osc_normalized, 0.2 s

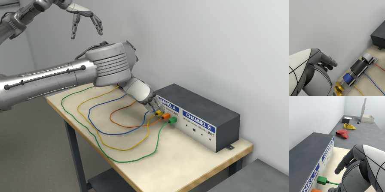R 688 -76 113, 49 8 -87, 17 -99 0, 21, tips 14 24 134, 17 77 136, 7 46 76, -11 44 67. L 543 348 318, 0 0 -100, -100 0 0, 104, tips 9 10 133, 25 -112 135, 7 -113 135, -11 -113 131. Camera 302 -1044 703, 29 84 -46, 93 -37 -8

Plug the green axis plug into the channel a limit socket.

[-0.160, 0.150, 0.112, 0.000, 0.000, 0.000, 0.48, 0.000, 0.000, 0.000, 0.000, 0.000, 0.000, 0.000, 0.003, 0.009, -0.005, -0.002, 0.017, 0.000, 0.000, 0.000, 0.000, 0.000, 0.000, -1.00, 0.000, 0.000, 0.000, 0.000, 0.000, 0.000, 0.000, 0.000, 0.000, 0.000, 0.000, 0.000]
